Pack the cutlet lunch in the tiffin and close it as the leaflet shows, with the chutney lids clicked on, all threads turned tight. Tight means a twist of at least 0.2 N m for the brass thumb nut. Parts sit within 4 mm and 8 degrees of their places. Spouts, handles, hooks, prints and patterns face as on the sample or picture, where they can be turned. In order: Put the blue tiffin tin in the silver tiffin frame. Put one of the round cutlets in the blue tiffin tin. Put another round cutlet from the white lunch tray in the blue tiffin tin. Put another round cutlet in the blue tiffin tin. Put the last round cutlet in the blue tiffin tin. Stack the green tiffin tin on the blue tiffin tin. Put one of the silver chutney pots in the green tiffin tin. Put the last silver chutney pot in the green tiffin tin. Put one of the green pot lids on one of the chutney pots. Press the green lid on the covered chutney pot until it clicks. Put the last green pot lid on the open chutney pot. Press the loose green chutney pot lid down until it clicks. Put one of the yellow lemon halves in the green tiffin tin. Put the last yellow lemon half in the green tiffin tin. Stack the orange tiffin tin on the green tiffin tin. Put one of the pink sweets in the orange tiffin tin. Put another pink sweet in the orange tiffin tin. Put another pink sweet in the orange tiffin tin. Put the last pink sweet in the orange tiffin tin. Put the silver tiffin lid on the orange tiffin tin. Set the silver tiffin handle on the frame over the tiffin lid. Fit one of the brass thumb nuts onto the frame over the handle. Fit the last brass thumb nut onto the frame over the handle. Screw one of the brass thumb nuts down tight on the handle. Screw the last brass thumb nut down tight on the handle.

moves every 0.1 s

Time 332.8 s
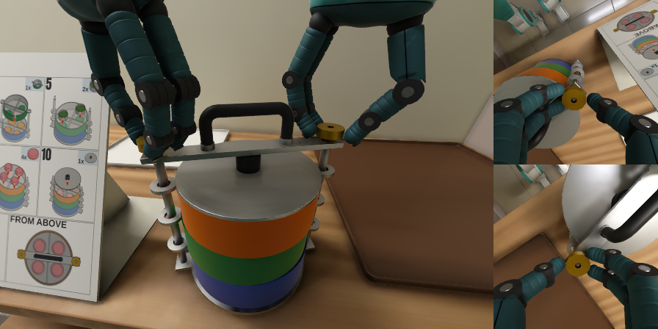C531 R522518296496600502419496559025t500479645i512520646m488520646e596471276 L477519289504600498420504560024t500521646i512479646m488480646e418418265 E499530

R500500500501500500500 L500501500499500500500t500495500i500505500m500504500
Rt500499500i500495500m500501500 L500500500499500500500t500496498i500502499m500502499
Rt500508497i500495498m500495498 Lt500488495i500508497m500508497
Rt500516494i500489496m500488496 Lt500481491i500514494m500514494
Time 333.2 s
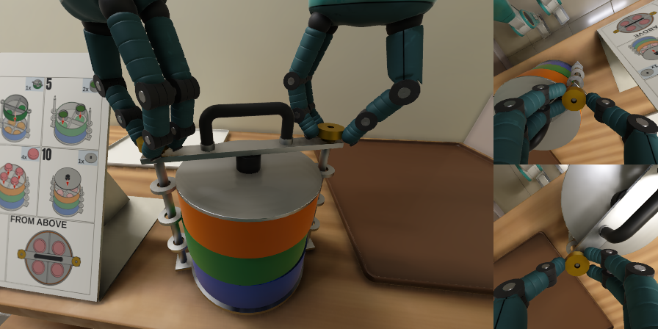C531 R522518296496600503419495559021t500481646i512517647m488519646e596471276 L477519289504600497420504560020t500519645i512481646m488482646e419418265 E499530

R500500500500501499500t500517493i500489495 L500500500500502500500t500479491i500516494m500516494
R500500500500505499500t500515494 L500500500500510500500m500516494
R500501500500510500500i500489496 L500501500500518500500t500480491
R500501500500513500500t500515494i500488496m500488496 L500501500500522500500
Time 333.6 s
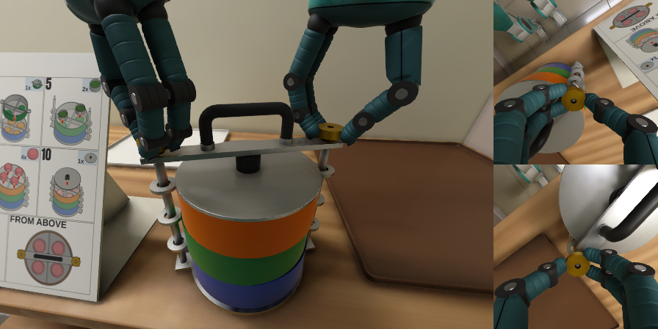C531 R522518296497600503422496563018t500483645i512517646m488518646e595471276 L477519289503600497426505568018t500518645i512482646m488483646e418420266 E499530

R500501500500513500500t500518492i500487495m500486495e500496500 L500501500500524500500
R500501500500513500500t500520491i500485494m500485494 L500500500500524500500
R500500500500514500500m500484494 L501500500500523500500
R500500500500514500500t500520491 L501500500500523501500
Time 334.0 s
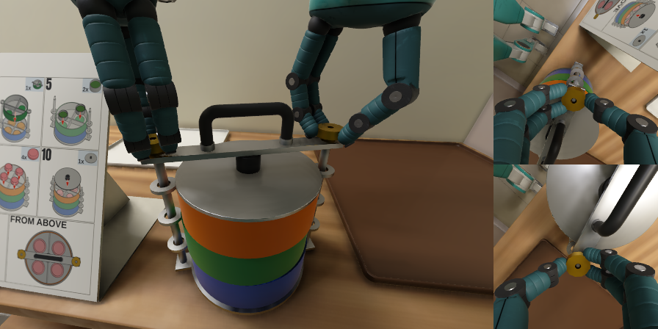C531 R522518296497600503436496576017t500483645i512516646m488518646e595470276 L477519289502600496454505588017t500517645i512482646m488484646e416423267 E499530

R500500500500513500500 L500500500500524501500
R500500500501513500500 L500500500500524500500
R500500500501513500500 L500501500500522500500
R500500500500509500500 L499500499500514500500
